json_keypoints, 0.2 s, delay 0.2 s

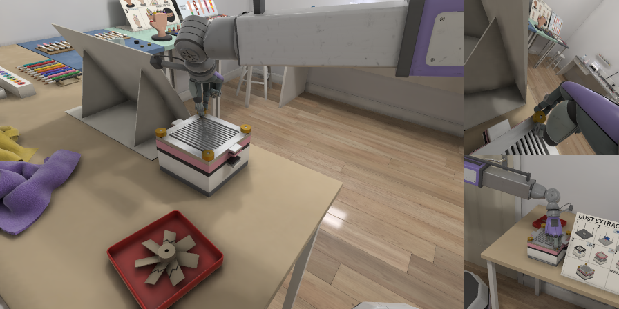R 798 -24 876, 0 0 -100, 45 -89 0, 16, tips 9 32 121, 25 61 123, 5 65 123, -8 28 65, -17 31 56. Base. Camera 391 517 1216, 40 -71 -58, -85 -52 5
{"arm": {"points": [798.3, -23.6, 995.9, 789.8, -8.0, 875.9, 805.9, -39.9, 876.0], "thumb": [9.5, 32.1, 121.4], "index": [25.1, 60.8, 122.6], "middle": [5.4, 64.9, 122.8], "ring": [-7.7, 28.5, 64.5], "little": [-16.6, 31.3, 56.3]}, "base": [0.0, 0.0, 0.000]}

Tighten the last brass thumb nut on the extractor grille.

{"arm": {"points": [797.0, -24.6, 995.1, 777.2, -18.8, 875.2, 815.7, -30.4, 875.1], "thumb": [8.3, 29.3, 121.1], "index": [25.7, 64.8, 122.9], "middle": [5.3, 67.9, 122.8], "ring": [-8.3, 28.4, 64.0], "little": [-16.1, 31.3, 57.0]}}
